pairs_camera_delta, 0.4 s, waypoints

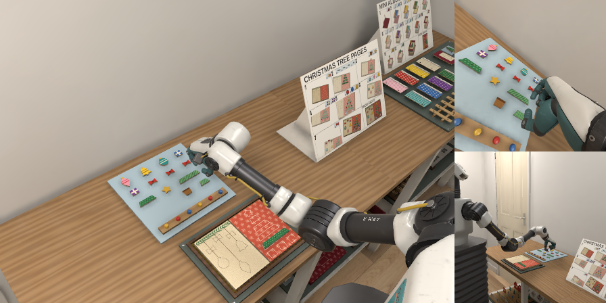R -81 53 1270, -8 71 70, -67 -56 49, 12, tips 17 28 106, 18 66 108, 7 44 74, -10 40 66, -22 39 59. Base. Camera 1008, 9 -70 -71

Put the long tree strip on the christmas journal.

position x=-29 y=+3 z=+35 rotation rx=+0.4 ry=+0.1 rz=+0.8 grip=+1 thumb thumb_x=+0 thumb_y=-1 thumb_z=+0 index index_x=+0 index_y=+0 index_z=-1 middle middle_x=+0 middle_y=+0 middle_z=+0 ring ring_x=+0 ring_y=+0 ring_z=+0 little little_x=+0 little_y=-1 little_z=-1 | base forward=+0 left=+0 turn_left=+0.1
